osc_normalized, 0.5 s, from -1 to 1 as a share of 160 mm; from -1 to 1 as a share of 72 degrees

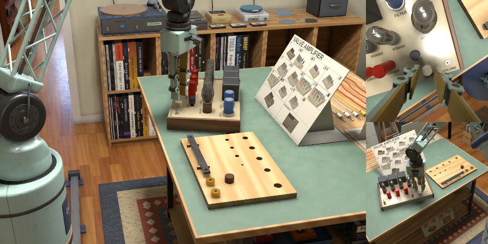R 572 323 116, 0 0 -100, -70 -72 0, 37. Camera 233 -1270 809, 19 87 -45, 98 -22 0

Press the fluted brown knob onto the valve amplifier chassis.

[0.054, -0.497, 0.088, -0.001, 0.002, 0.034, 0.58]
